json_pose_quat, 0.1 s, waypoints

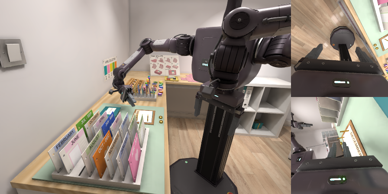R 359 -355 92, 2 93 -37, 4 -37 -93, 20. L 397 161 222, -15 -10 -98, -1 -99 10, 110. Base. Camera 839 348 465, -59 -72 -36, -78 63 3
{"right": {"position": [0.359, -0.355, 0.092], "rotation": [0.559, -0.829, -0.012, -0.021], "gripper": 0.020}, "left": {"position": [0.397, 0.161, 0.222], "rotation": [0.050, 0.996, -0.009, -0.076], "gripper": 0.110}, "base": [0.000, 0.000, 0.000]}

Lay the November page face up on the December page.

{"right": {"position": [0.392, -0.321, 0.116], "rotation": [0.525, -0.847, -0.050, -0.061]}, "left": {"rotation": [0.050, 0.996, -0.010, -0.076]}}
